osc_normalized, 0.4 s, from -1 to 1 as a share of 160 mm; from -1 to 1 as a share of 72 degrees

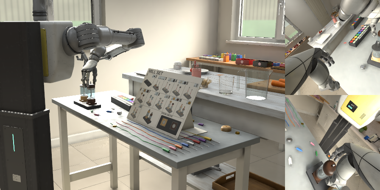R 478 0 143, 0 0 -100, -100 8 0, 61, tips 12 12 134, 26 89 136, 7 89 135, -11 43 71. L 702 235 221, -3 -1 -100, -53 85 0, 61, tips 12 -12 134, 25 -89 135, 7 -89 135, -11 -44 71. Base. Camera -1281 -1116 529, 89 39 -22, 40 -92 0

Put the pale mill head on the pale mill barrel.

[0.045, -0.058, 0.173, -0.001, 0.001, 0.071, -0.17, 0.000, 0.000, 0.000, 0.000, 0.000, 0.000, 0.000, 0.000, 0.000, 0.000, 0.000, 0.000, -0.001, 0.003, 0.000, 0.000, 0.000, 0.000, -0.17, 0.000, 0.000, 0.000, 0.000, 0.000, 0.000, 0.000, 0.000, 0.000, 0.000, 0.000, 0.000, 0.000, 0.000, 0.000]
